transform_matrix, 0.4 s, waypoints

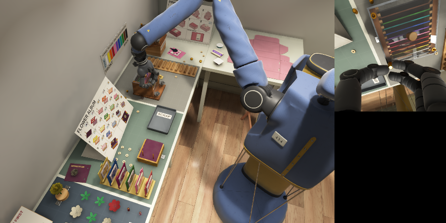R 216 -831 132, -15 15 -98, -99 -10 13, 1, tips 0 -14 159, 15 13 160, -15 6 159. Base. Camera 927 -34 1204, -46 -42 -78, -68 73 1
matrix: 0.081 -0.986 -0.147 0.216 -0.983 -0.104 0.153 -0.831 -0.166 0.132 -0.977 0.132; gripper: 0.001; thumb: 0.000 -0.014 0.159; index: 0.015 0.013 0.160; middle: -0.015 0.006 0.159
base: 0.000 0.000 0.000

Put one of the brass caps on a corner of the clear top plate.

matrix: 0.082 -0.986 -0.146 0.216 -0.983 -0.104 0.152 -0.829 -0.165 0.131 -0.978 0.127; gripper: 0.000; thumb: 0.000 -0.011 0.158; index: 0.015 0.008 0.157; middle: -0.015 0.007 0.159
